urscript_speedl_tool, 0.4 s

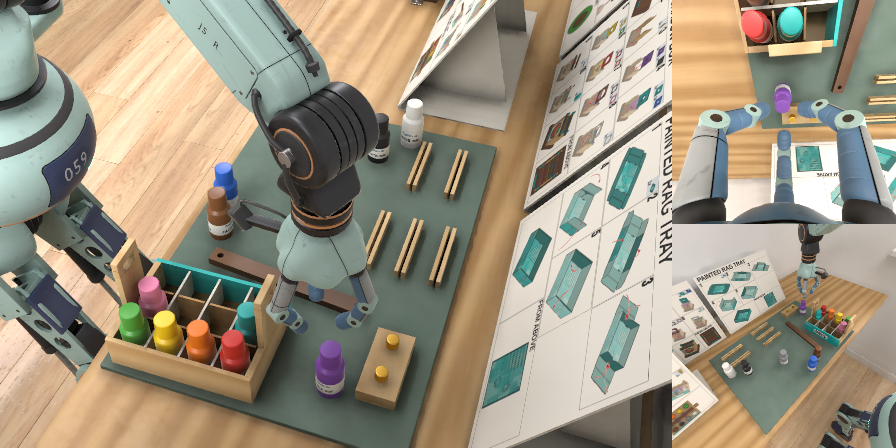R -6 668 517, -1 100 0, 78 0 62, 37, tips 0 -27 146, 23 13 146, -23 13 146. Base. Camera 821, 1 72 70, 100 -2 0

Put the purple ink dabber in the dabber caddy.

speedl(in_tool([-0.026, 0.014, 0.081, 0.00, -0.01, 0.02]), a=5)
rq_move(188)
set_thumb([0.000, 0.000, 0.000])
set_index([0.000, 0.000, 0.000])
set_middle([0.000, 0.000, 0.000])
set_base([0.000, 0.000, 0.000])
